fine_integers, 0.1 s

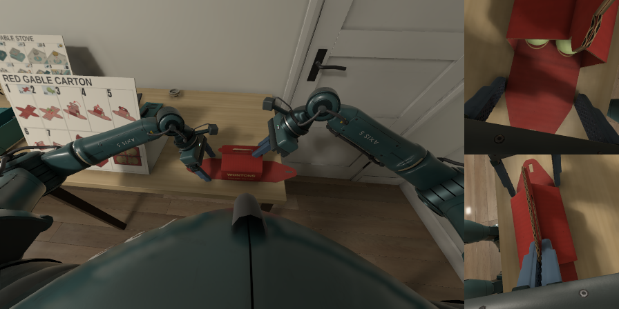R 416 -45 102, 0 58 -82, 100 1 0, 3. L 415 110 15, 1 -38 -92, -100 -2 0, 94. Base. Head 5 50. Camera 105 6 460, 64 5 -77, 8 -100 0
41629,-4475,10182,-18556,-18854,-5934,331,41488,10994,1494,20323,-19827,4066,9350,0,0,0,790,8786

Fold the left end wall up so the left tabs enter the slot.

41667,-4480,10039,-18539,-18856,-5892,459,41607,11008,1397,20300,-19905,4124,8870,3,0,0,767,8782
